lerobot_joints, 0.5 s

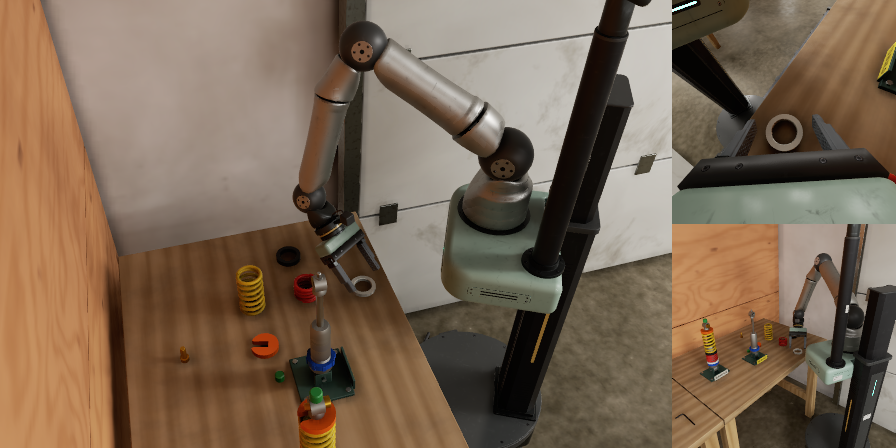R joints 5 51 18 119 16 50 -156, 316 150 39, -63 33 -70, 46 89 0, 80. Torso joints 533. Base. Camera 157 1212 1168, 15 -73 -67, -98 -21 0
{"j1.pos": 5.2, "j2.pos": 51.5, "j3.pos": 18.1, "j4.pos": 118.6, "j5.pos": 15.9, "j6.pos": 49.6, "j7.pos": -156.2, "grip.pos": 73, "t1.pos": 533.1, "forward.pos": 0.0, "left.pos": 0.0, "turn_left.pos": 0.0}

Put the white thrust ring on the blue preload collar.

{"j1.pos": 5.4, "j2.pos": 52.1, "j3.pos": 18.2, "j4.pos": 118.5, "j5.pos": 15.5, "j6.pos": 49.1, "j7.pos": -156.1, "grip.pos": 73, "t1.pos": 533.2, "forward.pos": -0.1, "left.pos": 0.1, "turn_left.pos": 0.0}
